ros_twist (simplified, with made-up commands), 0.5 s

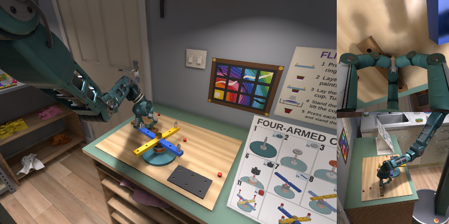R 450 303 29, 0 0 -100, -78 62 0, 10, tips 0 -13 135, 12 7 135, -12 7 135. Base. Camera 115 -361 547, 51 70 -50, 80 -59 -1

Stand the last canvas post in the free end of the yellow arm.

twist: {linear: {x: -0.041, y: -0.020, z: 0.090}, angular: {x: 0.00, y: 0.00, z: 0.03}}
gripper: {position: 0.000}
thumb: {thumb_x: 0.000, thumb_y: 0.000, thumb_z: 0.000}
index: {index_x: 0.000, index_y: 0.000, index_z: 0.000}
middle: {middle_x: 0.000, middle_y: 0.000, middle_z: 0.000}
cmd_vel: {linear: {x: 0.000, y: 0.000}, angular: {z: 0.000}}
